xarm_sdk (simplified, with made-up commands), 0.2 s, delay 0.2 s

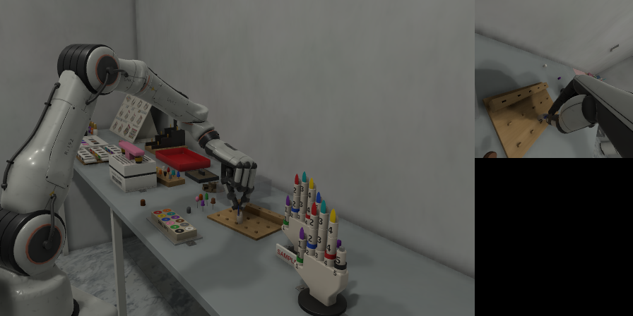R 632 -124 69, -20 -16 -97, 22 -97 12, 0, tips 21 57 176, 23 76 178, 9 64 89, -14 61 79, -31 59 72. Base. Camera -328 -705 508, 82 50 -26, 53 -85 2
arm.set_servo_cartesian([631.6, -124.3, 69.0, 173.0, 13.4, 11.1])
arm.set_gripper_position(0)
arm.move_thumb(21.4, 56.7, 176.5)
arm.move_index(23.2, 75.8, 178.1)
arm.move_middle(9.2, 63.7, 89.3)
arm.move_ring(-14.2, 61.2, 79.2)
arm.move_little(-31.1, 59.2, 71.9)
base.move(0.0, 0.0, 0.0)

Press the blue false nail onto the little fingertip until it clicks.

arm.set_servo_cartesian([630.3, -124.2, 73.1, 173.1, 13.4, 11.1])
arm.move_thumb(22.3, 64.6, 174.1)
arm.move_index(24.4, 67.4, 175.3)
arm.move_middle(9.2, 63.6, 89.0)
arm.move_ring(-14.6, 60.9, 79.2)
arm.move_little(-30.3, 58.9, 72.4)
base.move(-0.1, 0.1, 0.0)
